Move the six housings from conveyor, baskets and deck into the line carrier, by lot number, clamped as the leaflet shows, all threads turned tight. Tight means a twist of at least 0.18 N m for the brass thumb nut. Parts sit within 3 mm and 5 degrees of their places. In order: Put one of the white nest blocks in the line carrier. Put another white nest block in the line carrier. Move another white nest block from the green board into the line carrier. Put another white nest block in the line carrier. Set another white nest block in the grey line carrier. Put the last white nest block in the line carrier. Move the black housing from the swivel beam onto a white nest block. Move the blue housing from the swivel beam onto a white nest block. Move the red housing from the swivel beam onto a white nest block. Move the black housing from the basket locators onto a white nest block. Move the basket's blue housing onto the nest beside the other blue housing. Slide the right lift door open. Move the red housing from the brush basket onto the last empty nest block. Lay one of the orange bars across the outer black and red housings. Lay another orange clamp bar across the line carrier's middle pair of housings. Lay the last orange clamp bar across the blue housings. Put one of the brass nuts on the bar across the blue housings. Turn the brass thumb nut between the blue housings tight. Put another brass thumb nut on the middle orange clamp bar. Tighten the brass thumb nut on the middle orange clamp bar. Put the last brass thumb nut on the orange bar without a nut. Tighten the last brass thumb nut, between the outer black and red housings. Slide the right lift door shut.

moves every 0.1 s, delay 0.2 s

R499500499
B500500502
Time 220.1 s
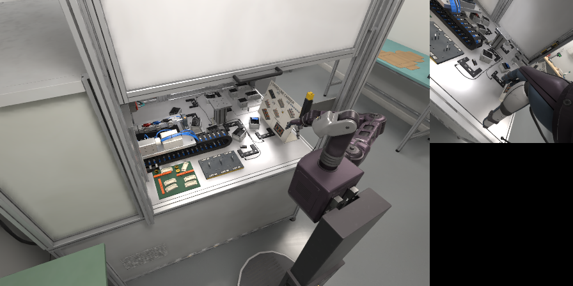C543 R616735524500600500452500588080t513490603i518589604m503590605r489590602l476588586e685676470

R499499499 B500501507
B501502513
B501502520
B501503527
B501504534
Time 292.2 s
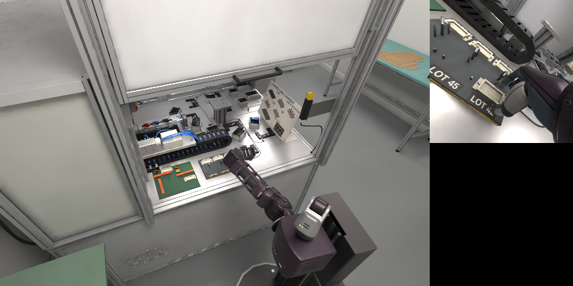C543 R537799523494600498462499593025t513514604i513566605m505537553r492534548l482535543e523720454

R468469487m500500505r500500503l500499504
R458477483501500499500i499501500m500500504e478482472
R453482481m500499504r500500502l500500502
R451486480500500499500r500499502
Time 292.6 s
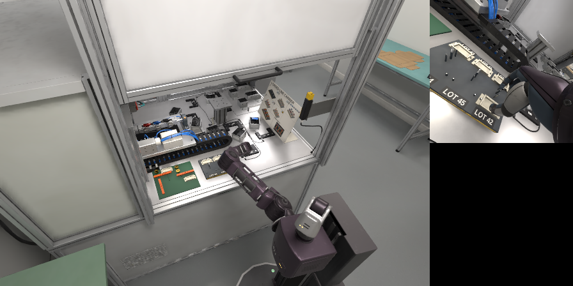C543 R526786519495600499462499593024t513514604i513565605m505537560r492534552l482533547e515713445

R450492480500500499500r500499502l500500501
R449496480500500498500r500500502l500500501
R449498480
R449500479501500499500l501500501e485504475
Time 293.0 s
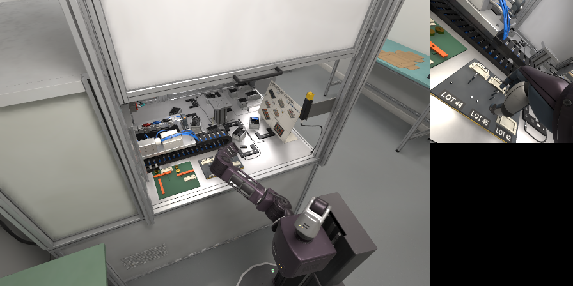C543 R508783513496600499462499593024t513514604i512565605m505536562r492533554l482533549e508710435

R450504479501501499500e487506477
R452509480
R454517482
R457523483500500499500
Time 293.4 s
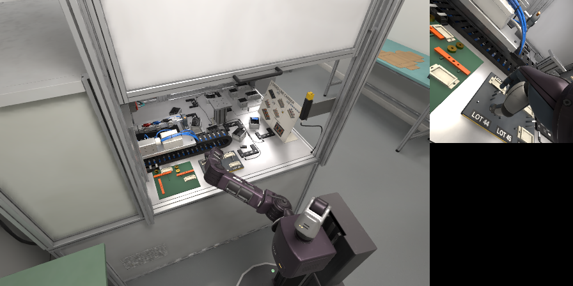C543 R485784504498600500463500593024t513514604i512565605m505536562r492534555l482533550e500713422

R460526484
R466523486
R475517489
R484511492501500500500
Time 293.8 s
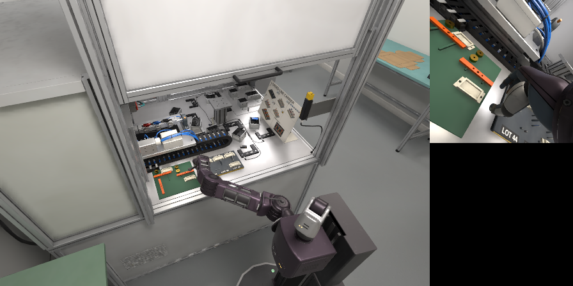C543 R470793498500600500463500593024t513514604i512565605m505536562r492534555l482533550e497722418

R492505495
R497502498
R499500499
hold
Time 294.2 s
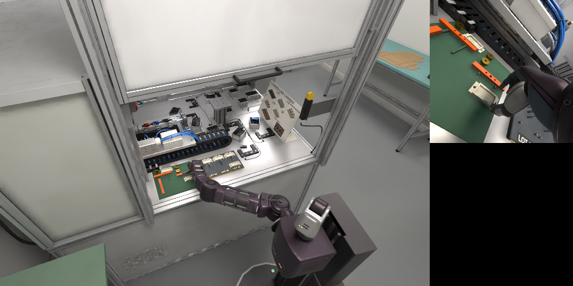C543 R464797496500600500463500593024t513514604i512565605m505536562r492534555l482533550e496730416

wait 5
R502499500
hold
hold
hold
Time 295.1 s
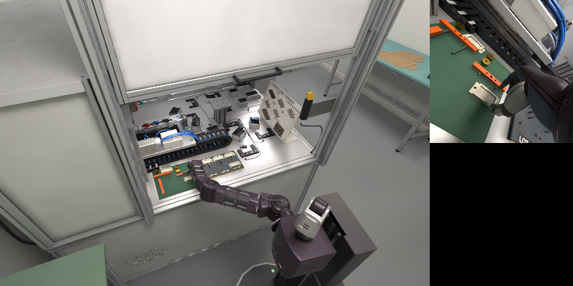C543 R464798496500600500463500593024t513514604i512565605m505536562r492534555l482533550e496730416

R502507500
R502515501
R502518501e502511508
R501515500
R501510499
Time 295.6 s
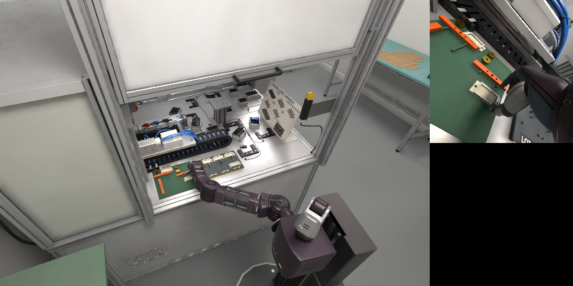C543 R464801496500600500463500593024t513514604i512565605m505536562r492534555l482533550e496732417

R502507499
hold
R501501499
hold
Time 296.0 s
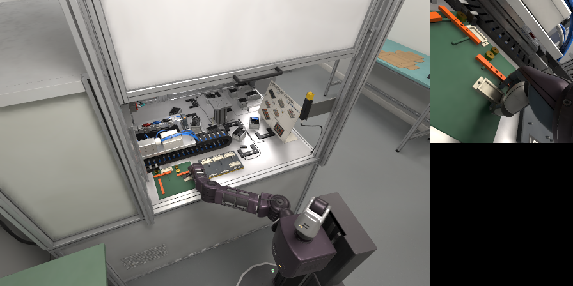C543 R464806497500600500463500593024t513514604i512565605m505536562r492534555l482533550e496735418

hold
Rt500504500i500495500
hold
hold
Rt500504500i500495500
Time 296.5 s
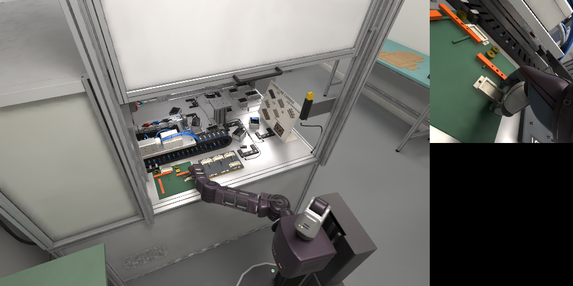C543 R464806497500600500463500593022t513515604i512563605m505536562r492534555l482533550e496735418

hold
Ri500495500
Rt500499500i500499500
Rt500505499i501493498m500500499r500500499
Rt501511498i502488497m500500498r500500497l500500498
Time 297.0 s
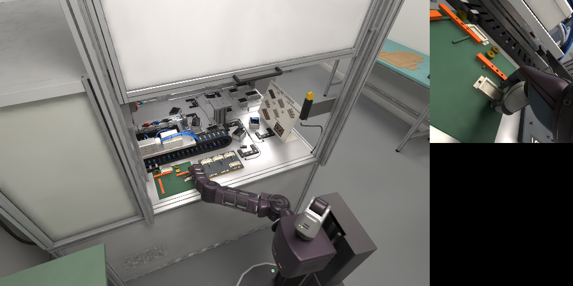C543 R464806497500600500463500593016t513518604i512559605m505536562r492534555l482533550e496735418

Rt501515497i502486496m500500497
R501497499m500500497
R501488499t501515497i502487497m500500497r500500498l500500498
R503477500m500500497r500500498
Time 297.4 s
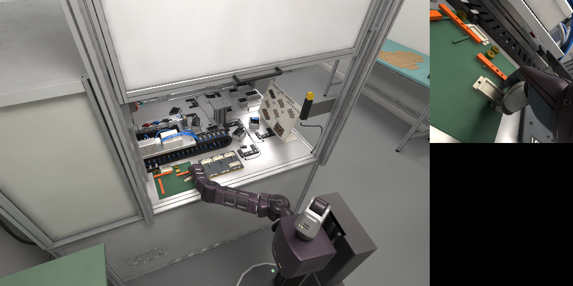C543 R464806497500600500463500593014t513520604i513557605m505536559r492534553l482533548e496735418

R514468503499501500500r500500498l501500498
R527465507499501499500i501486496m500500497r500500498l501501498e503467504
R539467511499501499500
R547471514499501499500m500500498r500500498l500500498
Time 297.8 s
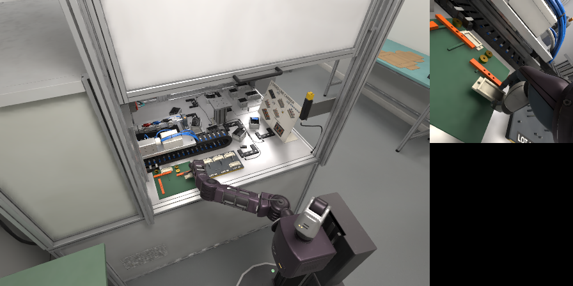C543 R467797498500600500464500593014t513520604i513558605m505536556r492534551l483533546e496730417

R550479518
R551486520498499501500m500501499r500501498l500500498e516477526
R553492521e519481531
R553496521498499502500
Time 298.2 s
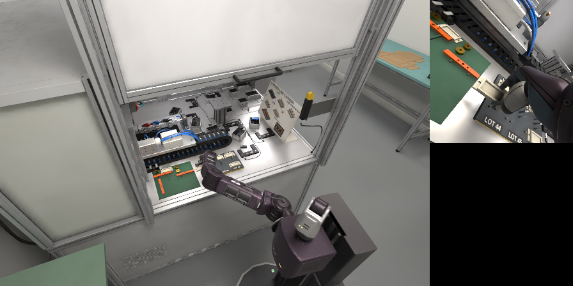C543 R485787504501600498464502593014t513520604i512558605m505536554r492533549l482533544e499716421

R554501519499499502500
R552508516500500503500m500501499r499501499l500501500
R545519513501501502500
R534526509502501502500
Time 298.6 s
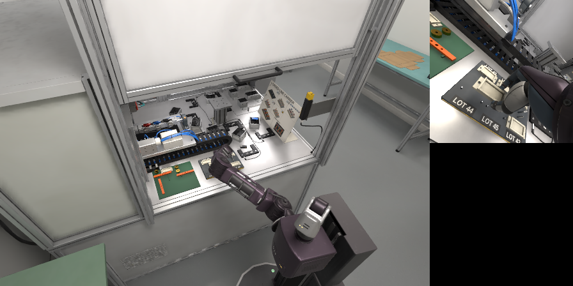C543 R509787513497600496463502593014t513520604i512558605m505537553r492535548l482534543e509711436

R519527504
R508523501
R501515499
R500508499e503503504
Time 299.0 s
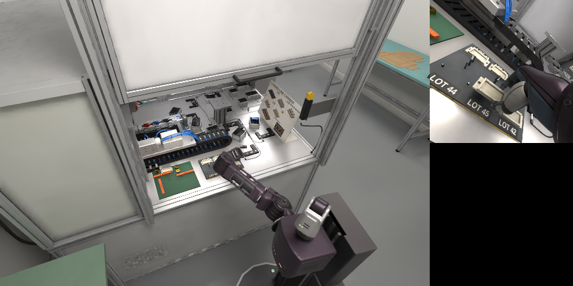C543 R518797516495600498464500593015t513520604i512558605m505538553r491535547l482535543e512717443

hold
R500500499
hold
hold
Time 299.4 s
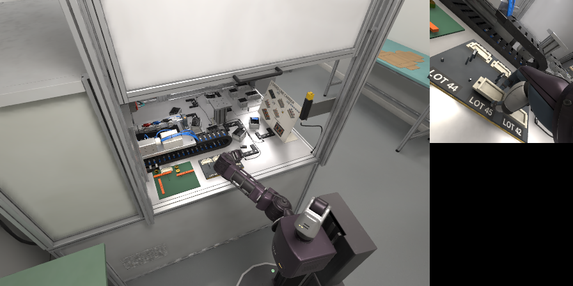C543 R518799516495600498464500593015t513520604i512558605m505538553r491535547l482535543e513718444

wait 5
R500499498
hold
hold
hold
R500501500
R501502501499499501500
R502503501499498502500
R501504500
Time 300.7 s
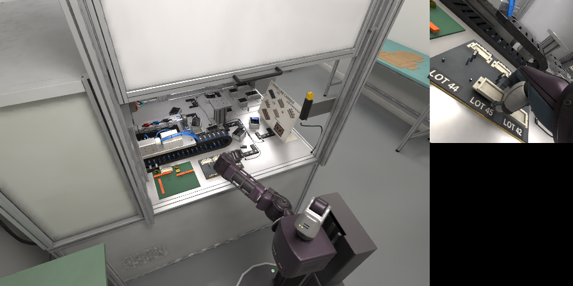C543 R518799516495600498464500593015t513520604i512558605m505538553r491535547l482535543e512718444

R501505499
R501505499
R501504499
R500504499
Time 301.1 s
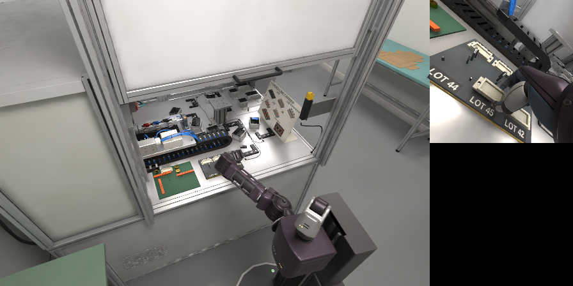C543 R518802516493600497462500593015t513520604i512558605m505538553r491535547l482535543e514720446

hold
R500501498
hold
hold
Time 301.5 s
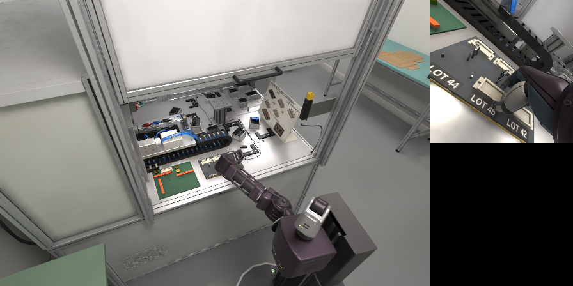C543 R518803516493600497462500593015t513520604i512558605m505538553r491535547l482535543e514721446

Rt501510497i502489497r500501500
Rt500504499i501496499
Rt500499500i500501500r500499500
Rt500497500i500503500r500499500
Rt500495500i500504500
hold
Rm500500501r500500501l500499501
Ri500501500m500499505l500499503
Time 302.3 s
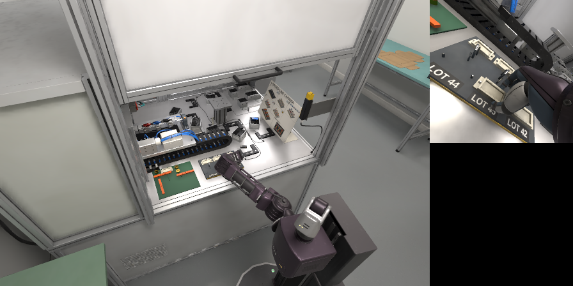C543 R518803516493600497462500593020t513517604i512562605m505538553r491535547l482535543e514721446

R501497499r500499505
R501488499m500500505r500499504l500499505
R500477498m500500505
R497465494501499501500r500500502l501499503
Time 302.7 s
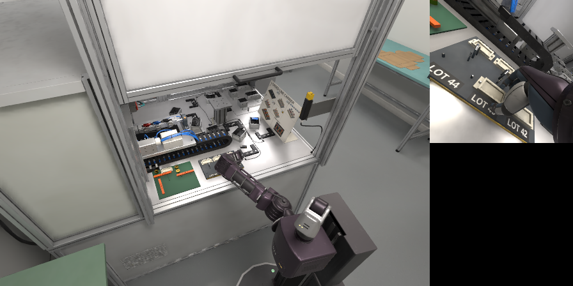C543 R518803516493600497462500593022t513515604i512563605m505537557r492534550l482534546e514720445

R493458487503496503500m500499503r500500502
R488458476505492506500l501500501e491473477
R482462466507489508500m500500501r500500502l500500501e490473472
R480465460507488509500
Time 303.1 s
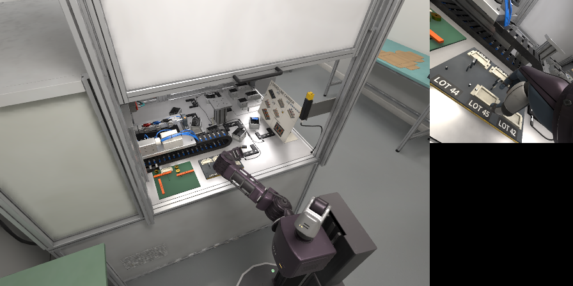C543 R517791514492600498460498592022t513515604i512563605m505537561r492534553l482533549e511714441

R481466457505489507500
R484467455502492504500r500500501
R488469454499495500500
R487473451497498496500e495474450
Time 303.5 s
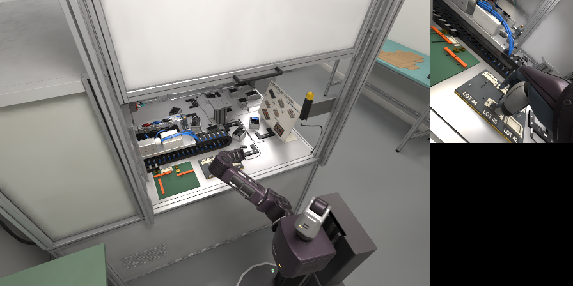C543 R508774497480598506447484583022t513515604i512564605m505537562r492534555l482533550e506701424

R485476450496501492500e497477442
R484479451496503489500e499482437
R485482455497503489500e503487441
R488486463498502491500e506490452
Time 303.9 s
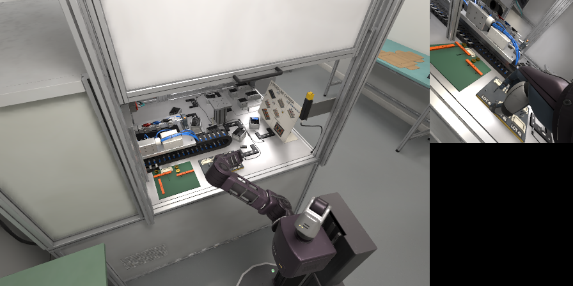C543 R503765481484599503445489583022t513515604i512564605m505537562r492534555l482533550e504693407

R491490472499502493500e506494465
R496494485
R498497494
hold
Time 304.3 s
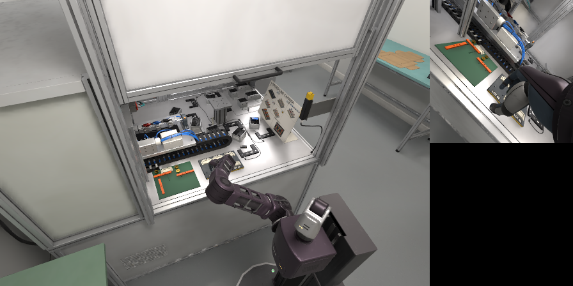C543 R498758465498600500448499585022t513515604i512564605m505537562r492534555l482533550e506689385

hold
hold
B501498504
B503491515
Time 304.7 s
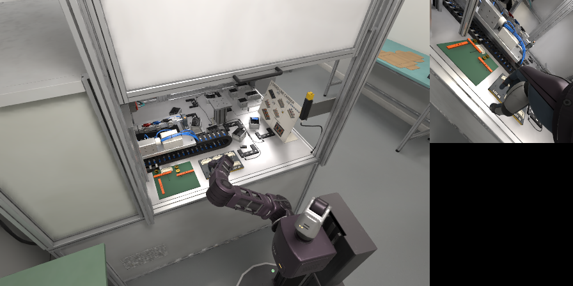C543 R498758464498600500448499585022t513515604i512564605m505537562r492534555l482533550e506689385

B505481530
B508471545
B511464556
R499501501500500499500 B513460564
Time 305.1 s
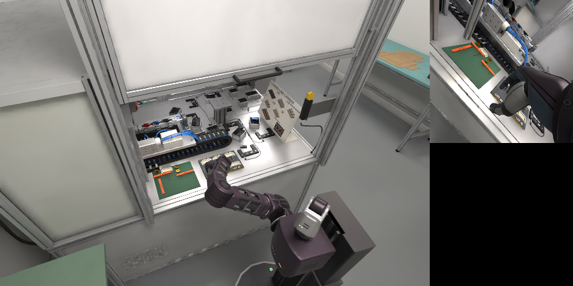C543 R489758462498600500442499582022t513515604i512564605m505537562r492534555l482533550e500689384

B513458569
B514457569
B513460565
B511466556
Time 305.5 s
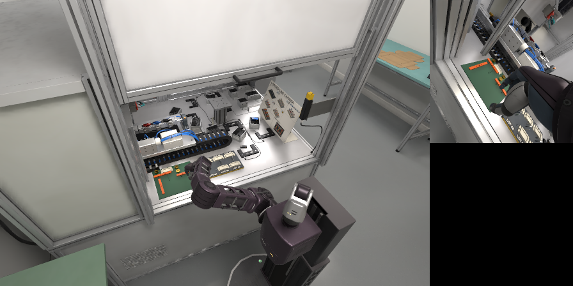C543 R460758456499600500427499569022t513515604i512564605m505537562r492534555l482533550e487689380

B508473544
B505480531
B502491515
hold
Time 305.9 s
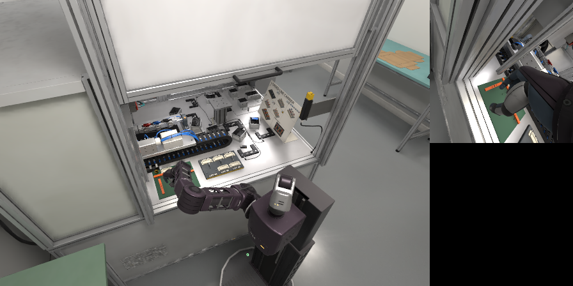C543 R440758446499600500418500557022t513515604i512564605m505537562r492534555l482533550e479689376

hold
hold
hold
hold
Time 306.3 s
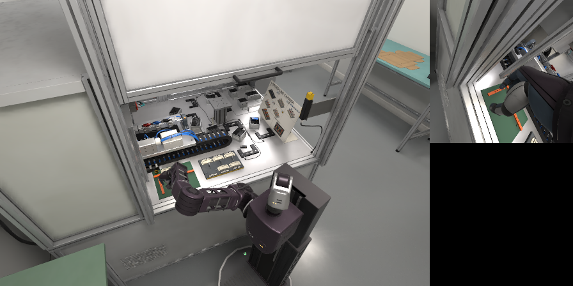C543 R437758444499600500417499555022t513515604i512564605m505537562r492534555l482533550e478689376

R501503500e500503500
R502509499e500510500
R502518499e499519500
R501525499e498524500
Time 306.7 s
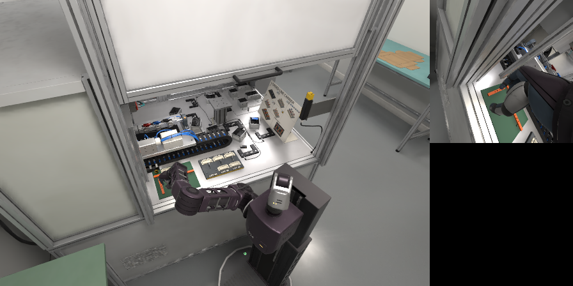C543 R437759444499600500417500555022t513515604i512564605m505537562r492534555l482533550e478690376

R500527500e497526501
R501525500e498525501
R501522499e500523500
R501517499e502520500
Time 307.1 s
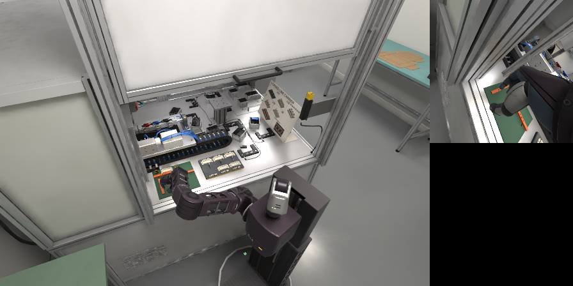C543 R437769444499600500417500555022t513515604i512564605m505537562r492534555l482533550e477700376

R501510499e503513500
hold
hold
hold
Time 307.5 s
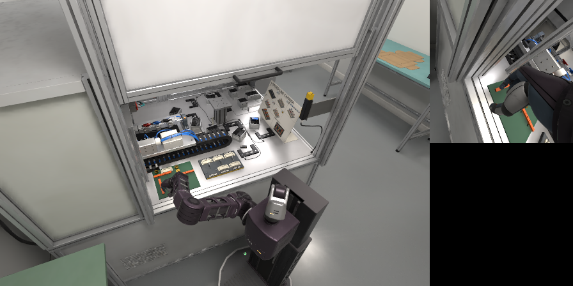C543 R437775444499600500417500555022t513515604i512564605m505537562r492534555l482533550e478706376

hold
hold
Rt507503501i500504500m500500502
Rt528516497i500523497m499501516r500498506l500500502
Rt542535486i504539490m498530541r498513534l499502517
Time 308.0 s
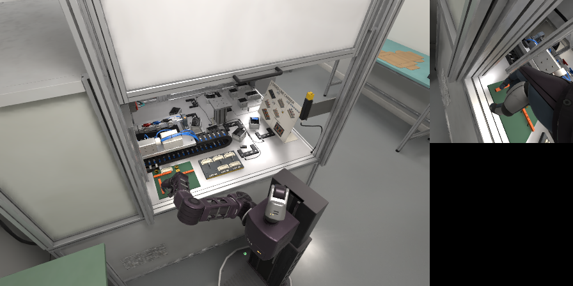C543 R437775444499600500417499555022t513515604i512564605m505537562r492534555l482533550e478706376

Rt538550471i507545482m498575533r494553544l492525536
Rt513556462i508535480m499590505r494581525l485561526
Rt492543469i507519486r495577494l486565507
Rt491523483m501523487l489544490
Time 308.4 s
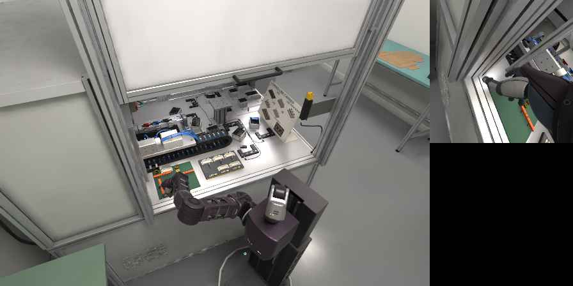C543 R437775444499600500417500555031t561562580i518611590m503601604r487577602l477554586e478706376

Rt494508494i502501500m501504497l498513493
Rt495497506i502492507m500472517r501491507l499500500
Rt491490512i502486512m500427509r504446517l503474511
Rt484484514i502480515m501411474r506415492l511442499
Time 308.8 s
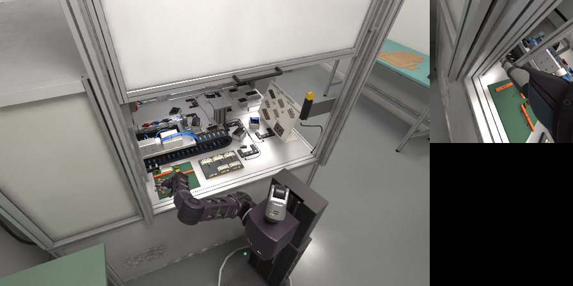C543 R437775444499600500417499555022t550585564i522617586m504621593r485618585l467597578e478706376

Rt481486510i501483511m501437450r505427457l514438473
Rm501477455l509460459
Rt492497499r501493471l504489469
Rt498498500i500496501m500500494l503501487
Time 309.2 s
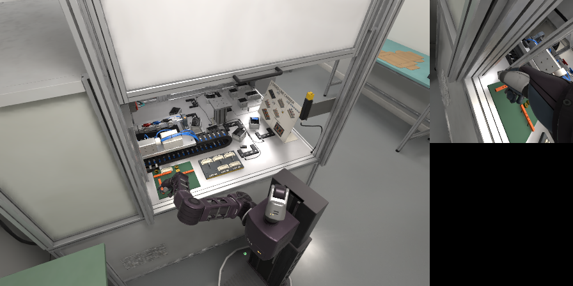C543 R437775444499600500417499555000t532570578i524597600m505534565r491532568l477534569e478706376

Rt500497501r500501496l501501496
R500502506500502500500r500501497l501500498
R499506516500505500500
R496511528500509500500t499499500
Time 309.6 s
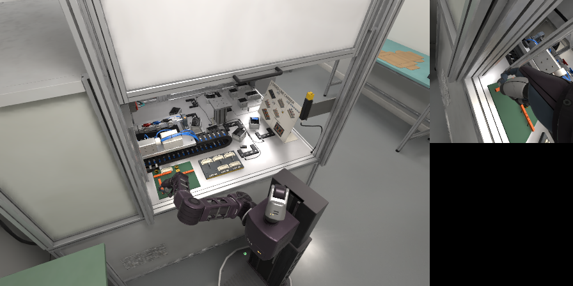C543 R437776445499600500417499556000t528566579i524592602m505534554r491532550l482532546e477706376

R494515536500512500500
R493517542499514500500
R493519545500515499500
R493519547500516499500e479517538
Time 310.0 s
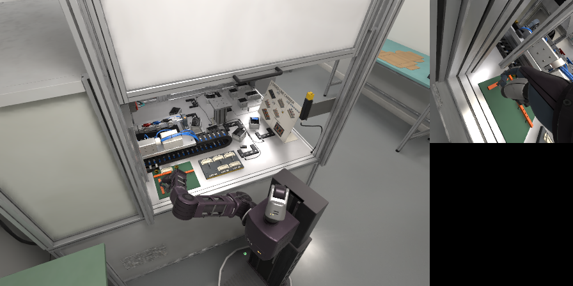C543 R434781459500600499427501568000t527566579i524592602m505533554r492532550l482532546e469711386

R493520548500516500500
R493519548500516500500
R493519547500516500500
R493518546500515500500
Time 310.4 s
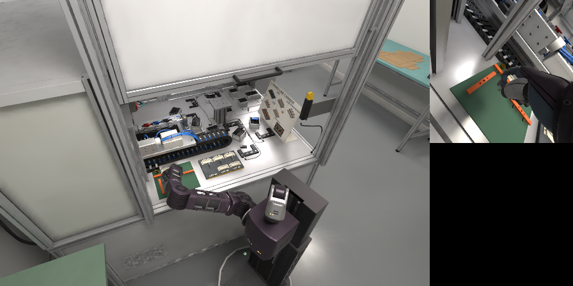C543 R432789476501600498441502581000t527565579i524592602m505533554r492532550l482532546e463716398

R494517543500514500500
R495514535500512500500
R496510525501509500500
R498505514501505500500
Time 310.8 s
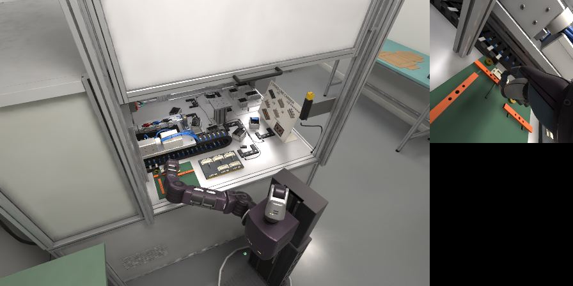C543 R429797496501600497461504592000t527565579i524592602m505533554r492532550l482532546e457730415

R499502507
R500500503500501501500
hold
hold
